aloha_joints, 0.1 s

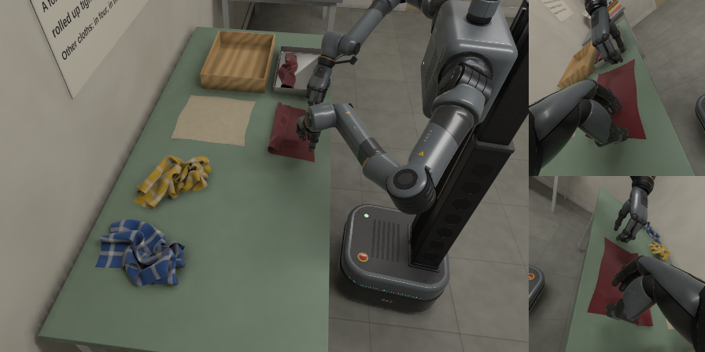R joints 45 76 -70 130 74 -36 -10, 444 -116 64, 1 1 -100, 31 95 1, 36, tips 17 21 123, 26 73 125, 6 73 125, -13 40 67. L joints 22 67 -47 131 62 -49 -6, 443 113 66, 2 -1 -100, -40 92 -1, 36, tips 17 -20 124, 26 -73 124, 6 -73 124, -13 -40 67. Torso joints 666. Base. Camera 361 1114 963, 16 -66 -73, -97 -24 1
[0.391, 1.163, -0.819, 2.281, 1.086, -0.852, -0.113, 0.38, 0.017, -0.020, 0.124, 0.026, -0.073, 0.124, 0.006, -0.073, 0.124, -0.013, -0.040, 0.067, 0.787, 1.331, -1.225, 2.262, 1.289, -0.620, -0.183, 0.37, 0.017, 0.021, 0.123, 0.026, 0.073, 0.125, 0.006, 0.073, 0.125, -0.013, 0.040, 0.067, 0.666, 0.000, 0.000, 0.000]

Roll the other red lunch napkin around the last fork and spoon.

[0.450, 1.154, -0.852, 2.237, 1.246, -0.872, -0.328, 0.38, 0.017, -0.020, 0.124, 0.026, -0.073, 0.124, 0.006, -0.073, 0.124, -0.013, -0.041, 0.067, 0.825, 1.293, -1.242, 2.223, 1.443, -0.666, -0.409, 0.37, 0.017, 0.021, 0.123, 0.026, 0.073, 0.125, 0.006, 0.073, 0.124, -0.013, 0.040, 0.066, 0.666, 0.000, 0.000, 0.000]
